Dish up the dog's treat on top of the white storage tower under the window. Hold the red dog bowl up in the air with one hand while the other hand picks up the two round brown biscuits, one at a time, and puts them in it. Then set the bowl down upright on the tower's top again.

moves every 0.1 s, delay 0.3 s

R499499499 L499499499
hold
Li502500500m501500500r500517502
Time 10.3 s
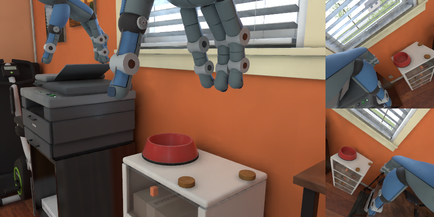C511 R503506359500600500578500563154t526483696i537667699m507668700r478668694e467402233 L434500476500600500422500438154t527517696i537333698m507332700r478331694e303396446

Li503500500m502500500r500566490
R499498499 L499498499i504500500m503500500r502593454
Lm503500500r504579417
Lr504536427
hold
Lr500500489
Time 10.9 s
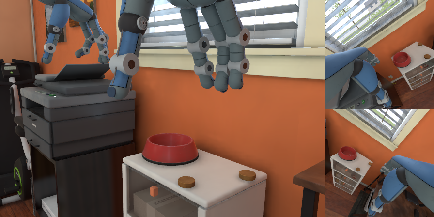C511 R503506359500600500578500563154t526483696i537667699m507668700r478668694e467402233 L434500476500600500422500437154t527517696i541333699m510332700r479417665e303396446

Lr500500497
Ri499500500m500497500
Ri496500500m500469498r500484502
Ri493500499m501430477r500434490
Ri491500499m503414440r502406454
Rm503438433r504421417
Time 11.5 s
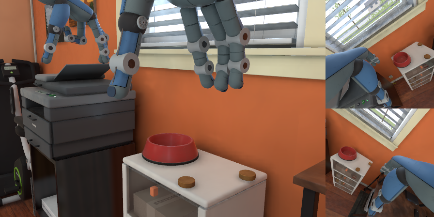C511 R503506359500600500578500562154t526483696i537667699m507667700r478668694e467402233 L434500476500600500422500438154t527518696i541333699m511332700r482435607e303396446

Rm503474452r504464426
Rm501494481
Rm500498490
Rm500500493
hold
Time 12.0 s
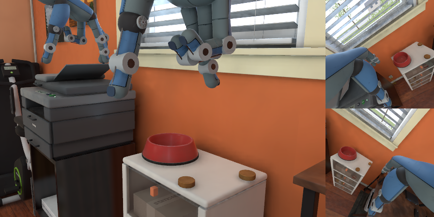C511 R503506359500600500578500562111t526482696i527667697m510571631r481564618e467402233 L434500476500600500422500438154t527518696i541333699m511332700r482435607e303396446

R501502505t500508502i500484502 L504502501499498498500t500492502i500512501m500508500
R504508515501499501500t500512502i500481502 L513507505497496496500t500488502i500516501m500512500
R508515527502497502500t500510501i500484501 L525514509495493493500t500490501i500513500m500512500
R511521537503496503500t500512500i500488500 L534519512494491491500t500488500i501511500m500512500e534513509
R514524543504496503500t500510500i500487500 L539523513493489489500t500490500i501512500m500512500e538514508
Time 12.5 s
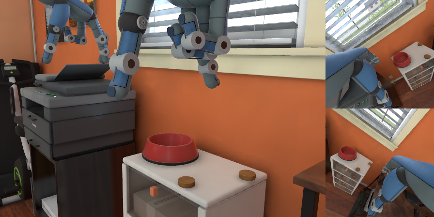C511 R504506359500600500578500562106t527484697i527663699m511570620r482565607e467402233 L435500476500600500422500437154t527516697i541337699m511334700r482435607e304396446

R515526546505496503500t500511500i500487500 L543523513492487487500t500489500i500513500m500512500e541515507
R516527547506496503500t500511500i500488500 L545524514492486486500t500489500i500512500m500512500e545516505
R516528549507496503500t500511500i500488500 L547525514491486485500t500489500i500512500m500512500e549518504
R517530549507496503500t500510500i500488500 L549527515492485485500t500490500i500512500m500512500e552519501
R516532550507496503500t500510500i500488500 L550529515491485484500t500490500i500512500m500512500
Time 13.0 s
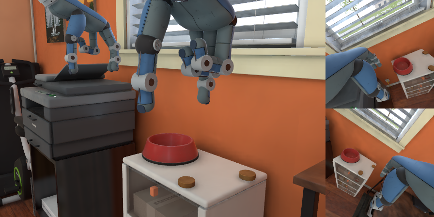C511 R508515373495600502575502566074t527503698i527636700m511570620r482565607e474406246 L448507480511599491431502428114t527497698i542360700m511355699r482435607e315399448

R516532548507496503500t500510500i500495500e522537543 L550530515492485484500t500490500i500512500m500512500
R515533545507497502500t500510500i500495500e520539541 L549530514492485484500t500490500i500512500m500512500
R514533541506497502500t500510500 L547531514492485485500t500490500i500512500m500512500
R513535537506498501500t500511500 L546531512492486486500t500490500i500505500m500512500
R511537534506498501500t500502500i500496500m500500499r500500499 L543532512493487487500t500490500i500504500m500505500e543547512
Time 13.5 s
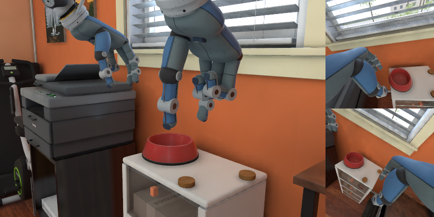C511 R515528394489599507571503571049t527519698i527619700m511570620r482565607e482417264 L470519486532593482447502415078t527481698i542379700m511374700r482435607e333407449

R511541531506498501500t500511498i501486498m500500496r500500496 L540532511494488488500t500489500i500502500m500505500
R509541528505498501500t500505499i500497499m500501500r500500499e512543532 L536534510495488488500t500498500m500502500
R508539524t500502500i499503500m500500502r500500501e511544529 L534537510495488488500t500490498i499507499m500509498r500500497
R506529518504499500500e508535523 L532541510495489489500t500499500i500501500m500501500r500500499
R503517511i499504501m500500501e505524516 L531543509494490489500t500489498i499504499m500504499r500500498
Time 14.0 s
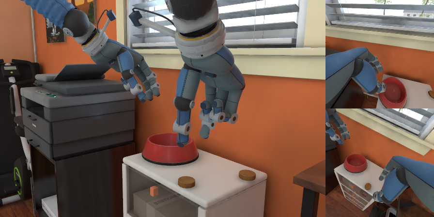C511 R520543409484598511567502574034t527531698i528613699m511570618r482565606e488431277 L489532491551584479463499407050t527465698i542390700m511388700r482435607e350419450

R501506505 L527540508495491490500t500500501i500497501m500497501r500500502
L522535505496493492500
L515525504498494493500e513552508
Lt500501500e509536505
hold
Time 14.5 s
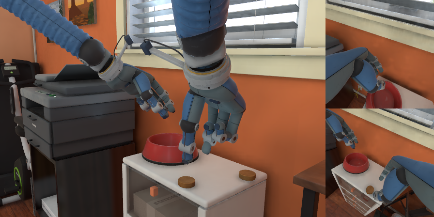C511 R523554417482597514566501575034t527533698i527616700m511570620r482565606e491441284 L504548495563575480476495403036t527456697i541394699m511394699r482435605e358442458

L499500500
hold
hold
hold
hold
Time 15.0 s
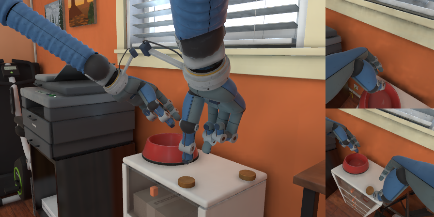C511 R523554417483597515566500575034t527533698i527616700m511570620r482565606e491440284 L508554497568571483481494402042t527459698i541392700m511391699r482435607e359453460

R498497499 L497498498
R497497498
L497497498
hold
hold
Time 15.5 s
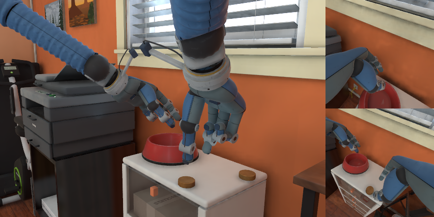C511 R523554417483597515566500575034t527533698i527616700m511570620r482565606e491441284 L508554496569571482481494402042t527459698i541392700m511391699r482435607e359453461

hold
hold
R498498499 L499510499499500500500
L500520499
L501529499e513534499
L501530499e507541503
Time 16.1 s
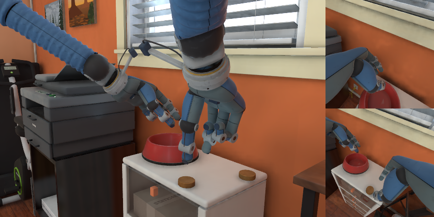C511 R522554417483597515566500575034t527533698i527616700m511570620r482565606e491440284 L508554496569571482481494402042t527459698i541392700m511391699r482435607e359453461

L500526500500500500500e505539503
L498524499e507534501
L498519499e507526498
L497515499e508521497
L498509499e508516496
